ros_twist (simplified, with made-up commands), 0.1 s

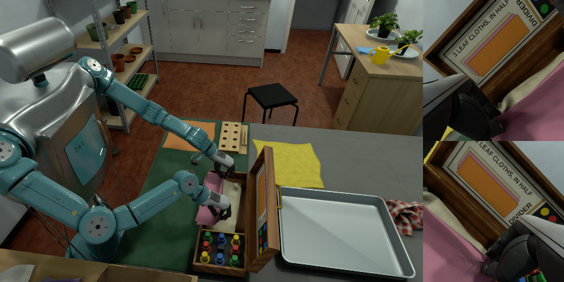R 629 -76 78, 6 0 -100, 100 1 6, 1, tips 14 32 124, 19 46 124, 4 50 124. L 627 116 77, 6 0 -100, -100 -1 -6, 1, tips 14 -34 124, 17 -49 125, 4 -50 124. Base. Camera 668 -634 927, -10 75 -66, 99 13 0

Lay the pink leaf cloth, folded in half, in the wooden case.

right_twist: {linear: {x: 0.035, y: -0.006, z: -0.035}, angular: {x: -0.04, y: -0.04, z: 0.01}}
right_gripper: {position: 0.000}
right_thumb: {thumb_x: 0.000, thumb_y: 0.000, thumb_z: 0.000}
right_index: {index_x: 0.000, index_y: 0.000, index_z: 0.000}
right_middle: {middle_x: 0.000, middle_y: 0.000, middle_z: 0.000}
left_twist: {linear: {x: 0.051, y: 0.000, z: -0.029}, angular: {x: 0.00, y: -0.07, z: 0.00}}
left_gripper: {position: 0.000}
left_thumb: {thumb_x: 0.000, thumb_y: 0.000, thumb_z: 0.000}
left_index: {index_x: 0.000, index_y: 0.000, index_z: 0.000}
left_middle: {middle_x: 0.000, middle_y: 0.000, middle_z: 0.000}
cmd_vel: {linear: {x: 0.000, y: 0.000}, angular: {z: 0.00}}
